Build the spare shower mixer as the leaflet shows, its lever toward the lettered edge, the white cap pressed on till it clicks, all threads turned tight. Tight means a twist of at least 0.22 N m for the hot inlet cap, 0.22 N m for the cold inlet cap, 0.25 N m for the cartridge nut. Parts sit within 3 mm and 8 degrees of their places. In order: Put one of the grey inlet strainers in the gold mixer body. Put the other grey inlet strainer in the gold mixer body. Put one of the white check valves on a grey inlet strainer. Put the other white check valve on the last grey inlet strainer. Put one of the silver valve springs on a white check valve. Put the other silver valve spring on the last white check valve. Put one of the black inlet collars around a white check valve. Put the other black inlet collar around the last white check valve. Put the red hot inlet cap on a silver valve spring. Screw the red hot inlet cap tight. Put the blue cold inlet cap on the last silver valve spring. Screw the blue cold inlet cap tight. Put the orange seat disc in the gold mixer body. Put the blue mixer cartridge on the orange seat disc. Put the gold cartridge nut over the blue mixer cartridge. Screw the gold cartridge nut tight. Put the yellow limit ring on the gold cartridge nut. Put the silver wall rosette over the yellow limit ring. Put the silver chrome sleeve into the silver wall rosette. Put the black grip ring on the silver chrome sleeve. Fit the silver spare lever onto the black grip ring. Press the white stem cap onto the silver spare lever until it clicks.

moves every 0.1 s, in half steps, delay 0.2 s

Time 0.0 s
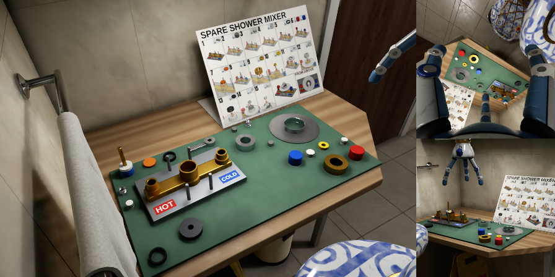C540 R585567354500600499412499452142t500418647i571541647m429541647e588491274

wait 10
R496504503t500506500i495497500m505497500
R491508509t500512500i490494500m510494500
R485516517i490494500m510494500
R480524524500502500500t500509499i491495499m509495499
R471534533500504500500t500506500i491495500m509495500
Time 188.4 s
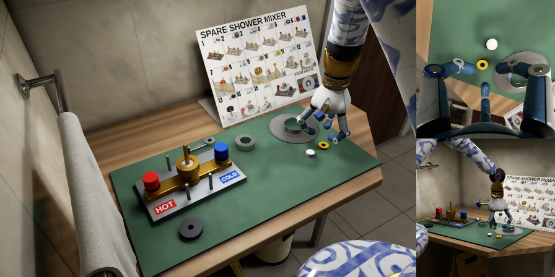C540 R569631402500600500457500591040t500472632i524514632m476513633e546516343

hold
hold
hold
R501508498
R502518496
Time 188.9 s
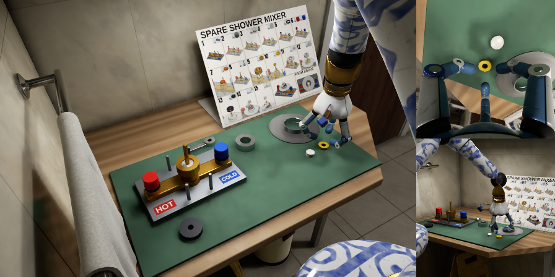C540 R570634403500600500456500590040t500472632i524514632m476513633e547518345

R502528496
R501532498
R500526500
R500516500
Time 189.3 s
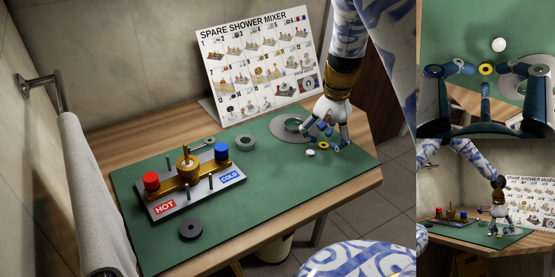C540 R571638402500600500457500590040t500472632i524514632m476513633e548520347

R500508500
hold
hold
Rt500502500i498499500m503499500
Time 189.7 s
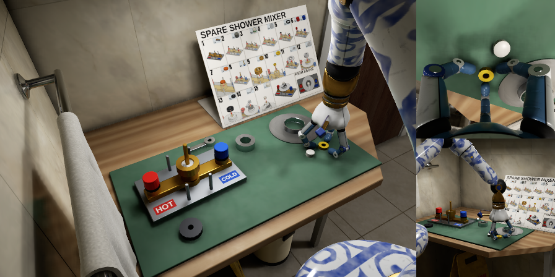C540 R571642402500600500457500590040t500472632i524514632m476513633e548522349

Rt500508500i493496500m508496500
Rt500511500i490494500m511495500
Rt500499500i499500500m501500500
Rt500501499i497498498m503498498
Rt500502498i496498497m504498497
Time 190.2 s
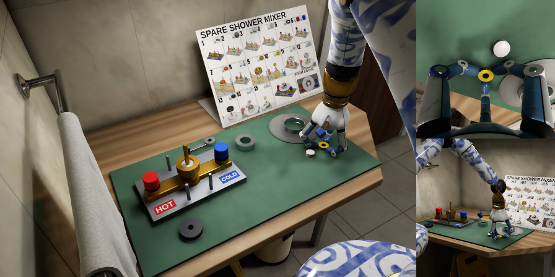C540 R571642402500600500457500590024t500481632i518510633m483510633e548522349

Rm506497497
Ri496498498
Rt500503499i496498498m504498498
hold
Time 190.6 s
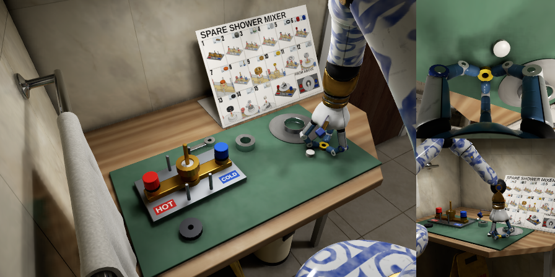C540 R571642402500600500457500590022t500480631i517510631m484509631e548522349

hold
R500492500
R496482498
R481470493
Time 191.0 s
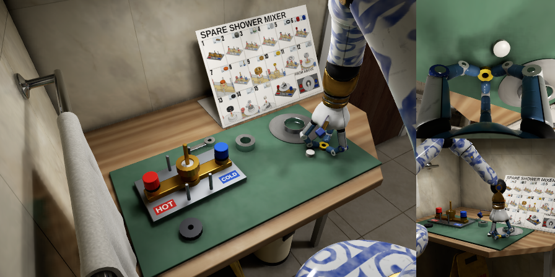C540 R571642402500600500457500590022t500480632i517510631m485509631e548522349

R460460487
R432456481500496500500
R410456475499494502500
R398458471499492502500e451470450
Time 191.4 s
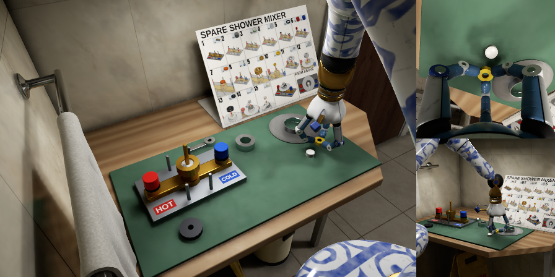C540 R565635401500600501456500590022t500480632i517510631m485509631e546518345

R395460469500490500500
R393462469498490499500
R395460469498488499500
R396460472500488500500
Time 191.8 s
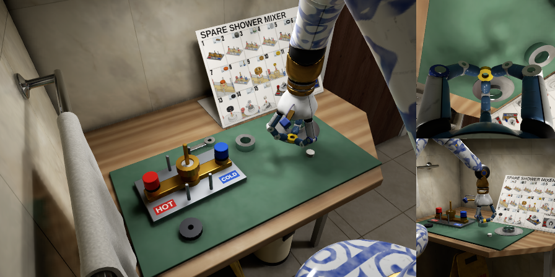C540 R546627395500600501451499587022t500480632i516510631m485509631e536511334

R395460469499488502500
R395460469499488502500
R395462469500488500500
R395460469500488500500
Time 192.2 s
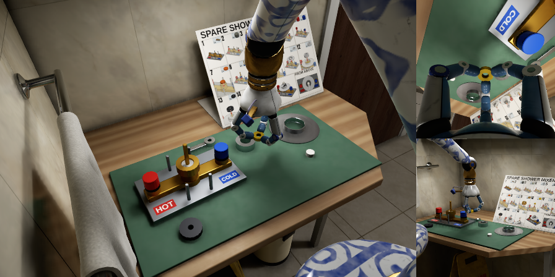C540 R520617388500600501443499582022t500480632i516510631m485509631e529507323

R397462470497488501500e469502467
R397462470497492501500
R399466469500494500500
R416478475
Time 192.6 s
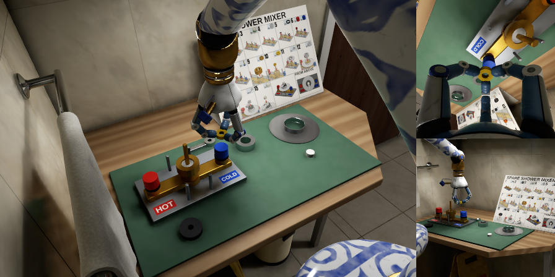C540 R498609381500600500436500577022t500480632i516510631m485509631e523506315

R438492481499498502500
R463508489499498502500
R485514495
R496510500
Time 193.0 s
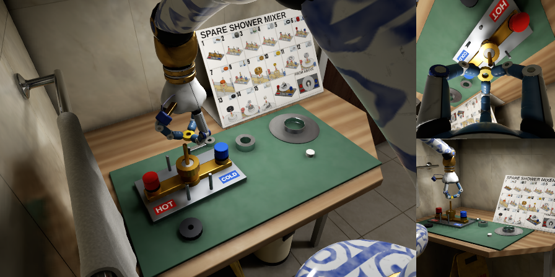C540 R481605376500600500435500576022t500480632i516510631m485509631e518508311

hold
R500500500t500503498i497497499m503497499
hold
R500500500
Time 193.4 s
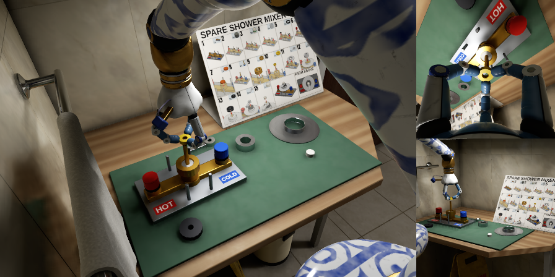C540 R480607376500600500434500575022t500480632i516510631m485509631e516509312

R500504500
R497508501
R497510501
R497510501
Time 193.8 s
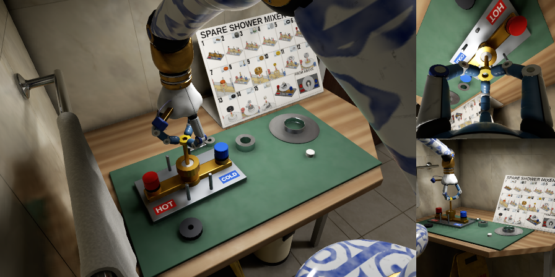C540 R480608376500600500434500575022t500480632i517509632m484509632e516509312

R500508500
R500510500
R500510500
R500510500
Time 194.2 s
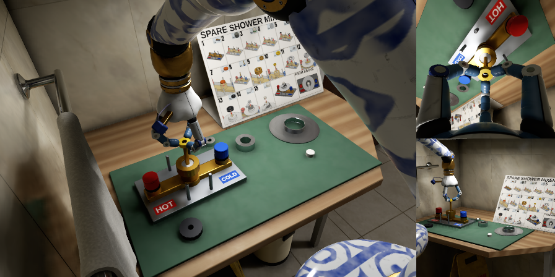C540 R480610376500600501434499575022t500480631i517509632m484509632e515510312

R501512498
R501510498
R500506500
hold
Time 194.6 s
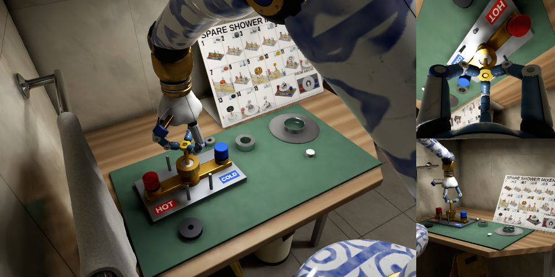C540 R480612376500600501434500575022t500481631i517509632m484509632e515511313

Rt500502499i497498498m503499498
hold
R501500498
R501506498m503498498
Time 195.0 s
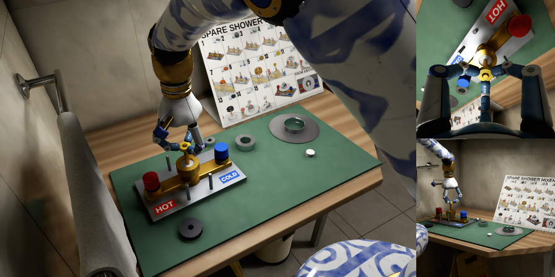C540 R480613376500600500434500575022t500480631i517509632m484509632e514512313

R500514500
R500528500
R498538499i496497498m504497498
R500540500
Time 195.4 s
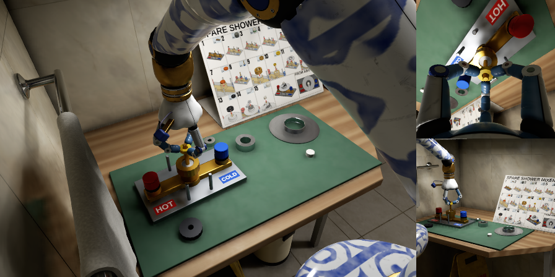C540 R480615376500600500434500575022t500480631i516510631m484509632e514512314

R501534498
R501524498t500503499m504498498
R498514499t500502499i497498498m503499498
R498506499500502500500t500501500i499499500m501499500
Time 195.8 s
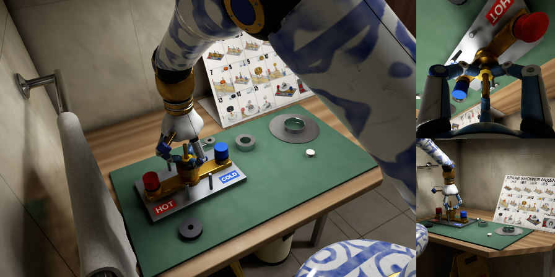C540 R480623376500600500434500575022t500480631i516510631m484509632e512515316

R501502498500504500500t500499500i501500500m499500500
R501500498500502500500t500498500i502501500
R500500500500498500500t500497500i502501500m498501500
R500500500500496500500t500497500i502501500m498501500
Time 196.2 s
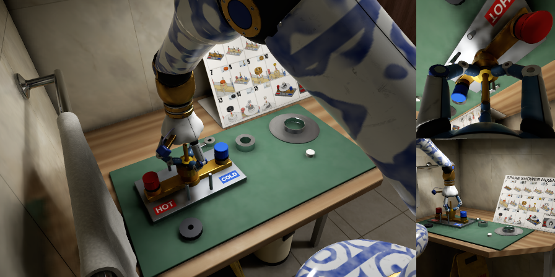C540 R480624376500600500436500576023t500480632i517510632m483509632e511516316

Rt500495500i504502500m496502500
Rm496502500
Rt500496500m496502500
R500498500m499501500
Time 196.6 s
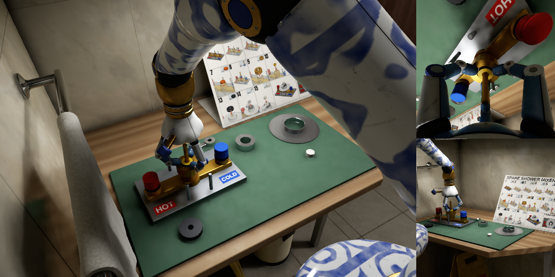C540 R480624376500600500434500575030t500476631i519512632m481511632e511516316

R500486500t500499500
R502466501t500501500m500501500
R502440501t500501501
R503422499t500498501i503502501m497502501e518472477
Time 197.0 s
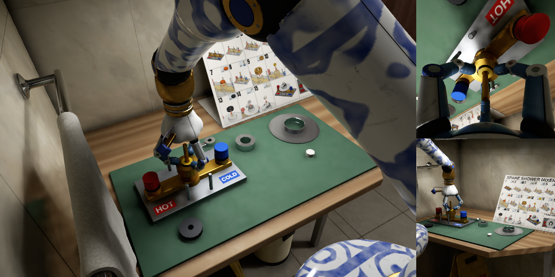C540 R480622376500600500434500575035t500473631i521513632m479512632e512516316

R509428504t500493503i508505504m492505504
R523448513t500490507i513507510m487507510
R549472532t500483514i513507512m487507512
R576492550t500486512i511506510m489506510
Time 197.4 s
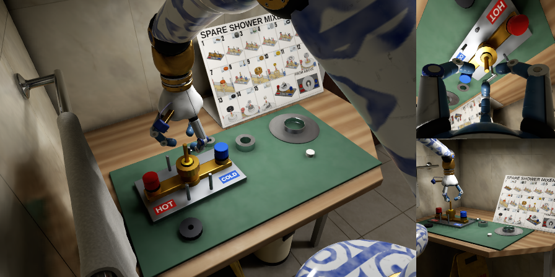C540 R480609376500600501434499575040t500471633i524514633m476514633e516510312

R593510560500502500500i507504506m493504506
R602522565t500496502
R606528566m498501501
R606530566500502500500t500499499e522520551
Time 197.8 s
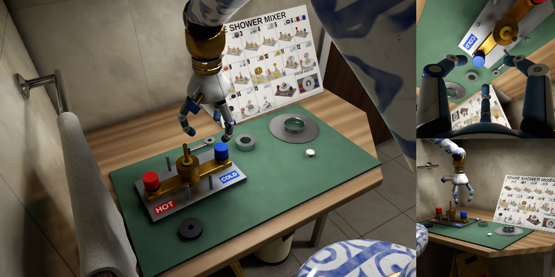C540 R497607388499600500435499576075t500454647i539523646m461523646e522508317

R604532565
R604530565501502498500
R604530565
R604532565
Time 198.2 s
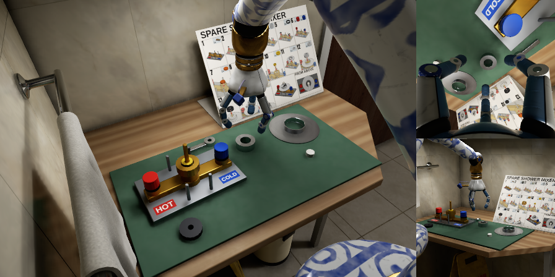C540 R520614402499600500435500576077t500453646i540523646m460523646e527512329

R604532565
R602532565502502501500
R592534558
R577538548
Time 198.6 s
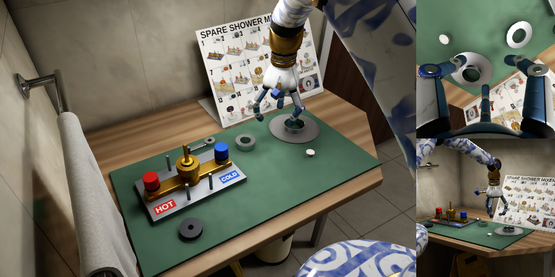C540 R542620416500600499436500577077t500453646i540523646m460523646e536520342

R546536529
R521530512
R505516503
hold
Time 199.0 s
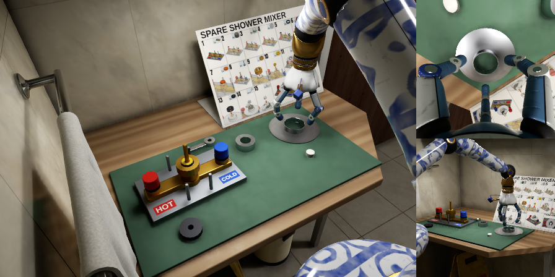C540 R556628425499600500436500577077t500453646i540523646m460523646e545529352

hold
hold
hold
R499508502
R498516504
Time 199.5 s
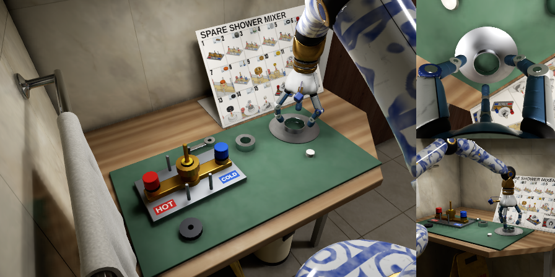C540 R556629425499600500436499577077t500453646i540523646m460523646e545530353

R498526504e491520509
R499530502
R499526502
R500518500t500503500i498499499m502499499
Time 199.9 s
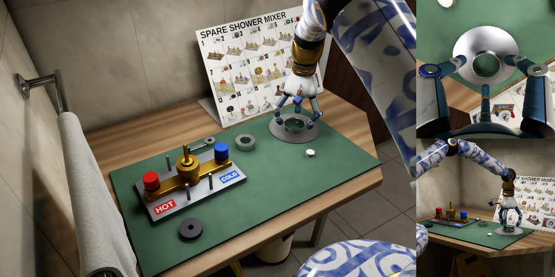C540 R556633425499600500436499577077t500453646i540523646m460523646e544532354

R500510500t500508494i493496493m507496493
R500506500t500511490i491495490m510495490
R500504500t500507497i495497499m505497499
R500504500t500506500i492495499m508495499
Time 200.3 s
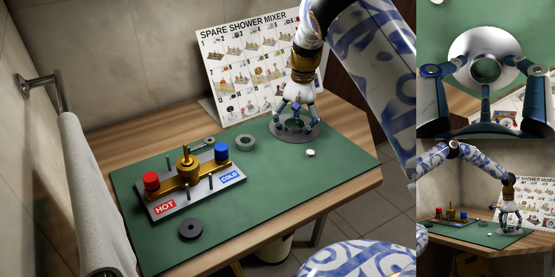C540 R556637426499600500436499577071t500456645i537522645m462522645e544535355

Rt500509500i487492498m513492498
Rt500510498i485491495m515491495
Rt500510497i486492495m514492495
Ri486493495
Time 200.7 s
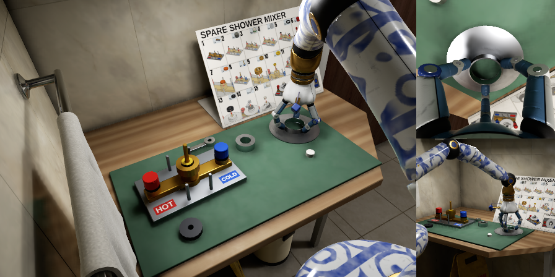C540 R556638426499600500436499577059t500462642i533519642m467519642e544535356

Rm514493495
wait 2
R501492498
R497480496
R478462485
R456450472
R432446456
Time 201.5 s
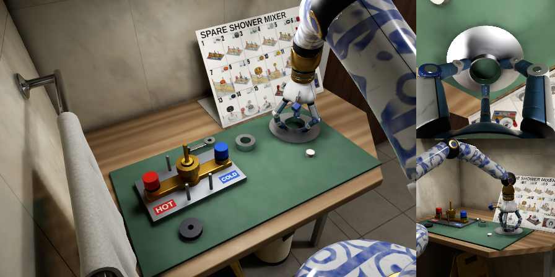C540 R556636425500600500436499577058t500463642i532518641m468518641e544534355

R415446446498500499500
R405444439
R403446438498498499500
R401446437e458460435
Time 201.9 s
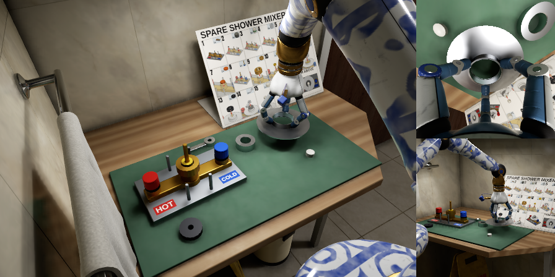C540 R542625417500600501436499577058t500463642i532518641m468518641e537523345

R401446437e461464437
R401448437498498499500e469468439
R403448438500498500500e475472441
R403448438502498501500e478472439
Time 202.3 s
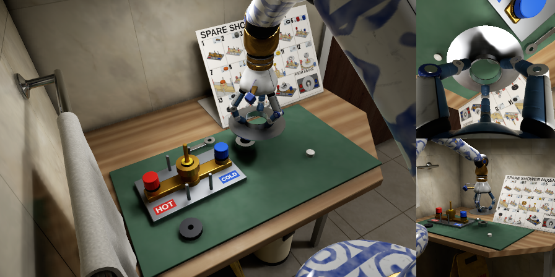C540 R522614403500600501436500577058t500463642i532518641m468518641e529513331

R404448436505498503500
R402454435509498504500
R404462436512498503500
R414482443i485494495
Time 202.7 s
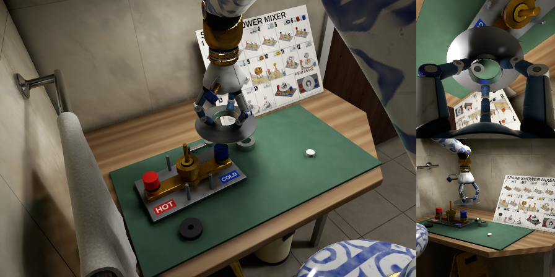C540 R501603390499600503435497576058t500463642i532518641m468518641e524507317

R430502456500500500500
R455528474490500497500
R477548489484500497500
R492562498487500498500
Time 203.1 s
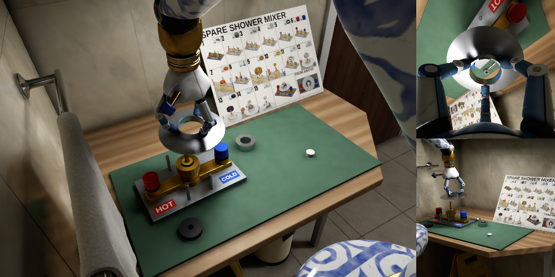C540 R483599378499600508434493575058t500463642i532518641m468518641e521505308

R500566500e477528520
R501556498e481522511
R500540500499500502500e487516509
R502520501
